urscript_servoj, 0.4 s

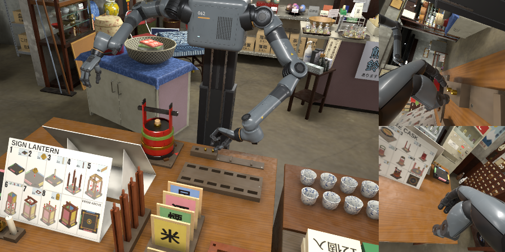R joints -51 65 23 120 46 -41 35, 364 -559 276, 0 0 -100, 94 -34 0, 38, tips 17 19 123, 26 74 125, 6 74 124, -13 40 67. L joints 20 45 -53 82 124 -57 -147, 402 100 68, 30 -59 -75, 65 70 -29, 8, tips 17 -29 123, 25 -64 125, 6 -44 75, -13 -41 67. Torso joints 872. Base. Camera 1661 328 938, -82 -23 -51, -29 96 4
servoj([-0.8968, 1.1353, 0.4093, 2.0926, 0.8033, -0.7160, 0.6147]) # right
rq_move(153) # right
set_thumb([0.017, 0.019, 0.123]) # right
set_index([0.026, 0.074, 0.125]) # right
set_middle([0.006, 0.074, 0.124]) # right
set_ring([-0.013, 0.040, 0.067]) # right
servoj([0.3406, 0.7919, -0.9217, 1.4291, 2.1560, -1.0017, -2.5649]) # left
rq_move(234) # left
set_thumb([0.017, -0.029, 0.123]) # left
set_index([0.025, -0.064, 0.125]) # left
set_middle([0.006, -0.044, 0.075]) # left
set_ring([-0.013, -0.041, 0.067]) # left
set_torso([0.872])
set_base([0.000, 0.000, 0.0000])

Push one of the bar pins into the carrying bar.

set_index([0.026, 0.073, 0.125]) # right
set_ring([-0.013, 0.040, 0.066]) # right
servoj([0.3410, 0.7700, -0.9191, 1.3924, 2.1530, -1.0128, -2.5836]) # left
set_index([0.025, -0.063, 0.125]) # left
set_base([0.000, 0.000, -0.0002])
